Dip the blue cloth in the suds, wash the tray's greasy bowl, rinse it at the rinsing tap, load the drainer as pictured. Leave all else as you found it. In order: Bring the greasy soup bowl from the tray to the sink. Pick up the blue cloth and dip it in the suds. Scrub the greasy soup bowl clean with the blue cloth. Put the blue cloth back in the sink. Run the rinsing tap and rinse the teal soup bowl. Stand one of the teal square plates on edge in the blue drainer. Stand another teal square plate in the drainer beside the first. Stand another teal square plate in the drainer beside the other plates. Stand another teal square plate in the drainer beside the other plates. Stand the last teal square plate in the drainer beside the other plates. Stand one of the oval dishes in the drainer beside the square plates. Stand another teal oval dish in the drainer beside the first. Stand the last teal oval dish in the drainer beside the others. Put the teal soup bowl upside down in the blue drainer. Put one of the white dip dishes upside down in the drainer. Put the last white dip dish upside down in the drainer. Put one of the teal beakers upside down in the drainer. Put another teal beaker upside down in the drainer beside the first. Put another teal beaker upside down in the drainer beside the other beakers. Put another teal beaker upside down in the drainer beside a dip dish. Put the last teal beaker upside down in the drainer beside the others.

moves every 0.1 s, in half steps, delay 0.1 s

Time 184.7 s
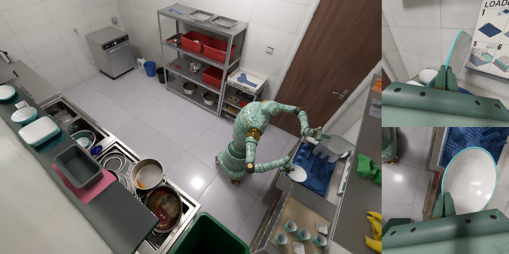C550 R720879437541591499591459488003e628849432 L821843505598513485482522404003e780835584

L501584504500500500500
L502560502
L500534502
L498512502
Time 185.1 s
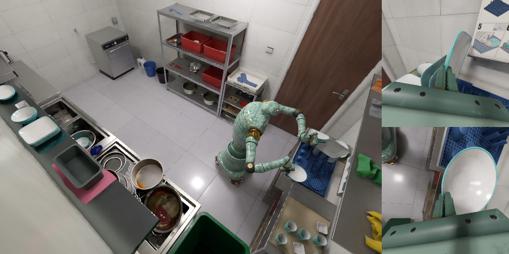C550 R720879437541591499591459488003e628849432 L822858505598514485482523404003e780841584

L498500502500500498500
hold
hold
hold
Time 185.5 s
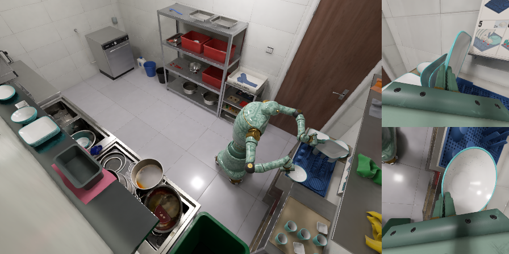C550 R720879437541591499591459488003e628849432 L822858505598514485482523404003e780841584

L502504502497500495500
L503514505494500490500
L505530507490502488500
L507542508489502485500
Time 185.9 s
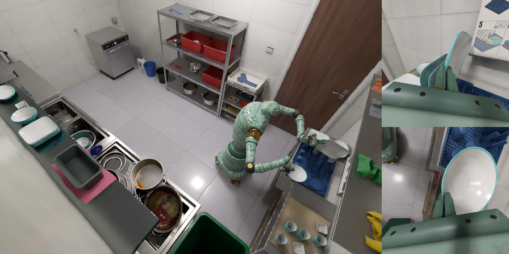C550 R720879437541591499591459488003e628849432 L823863506598507484483519403003e780844585

L507552508489502485500
L503560505490502488500
L500564502490502490500
L500566502490502492500e490538490
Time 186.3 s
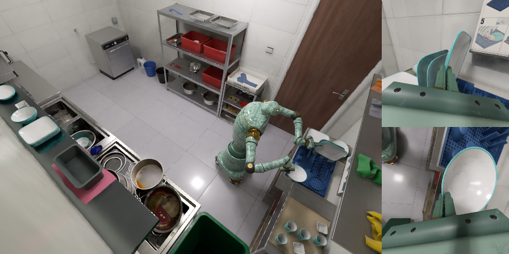C550 R720879437541591499591459488003e628849432 L824874506598498482483514403003e779853584

L503560507489502496500
L504554509487500501500
L507544514487500505500
L509550514489500514500
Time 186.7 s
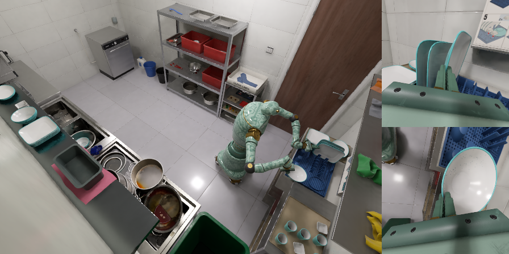C550 R719879437541591499590459488003e628849432 L824885507598493480481503402003e778860584

L514542513493498515500
L514534513499496514511
L514528511
hold
